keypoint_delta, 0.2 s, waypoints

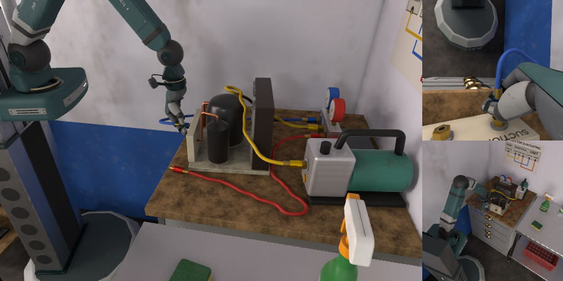R -94 463 798, 43 76 -49, -43 65 63, 0, tips 18 44 123, 17 52 125, 7 46 62. Base. Camera 735, -1 53 85, 100 2 0

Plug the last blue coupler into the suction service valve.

R512499498499500499499500499t502528485i506470483m500499501
